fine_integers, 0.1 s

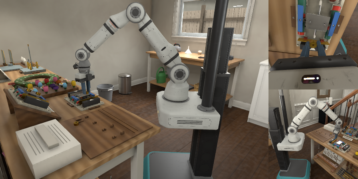R 605 19 81, -1 0 -100, -51 -86 0, 23. Base. Camera 257 1040 459, 5 -94 -33, -100 -6 0
60547,1906,8066,30270,-8338,-147,2276,0,0,0

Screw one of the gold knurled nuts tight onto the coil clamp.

65173,-318,7937,31108,-4733,-93,0,22,2,-1
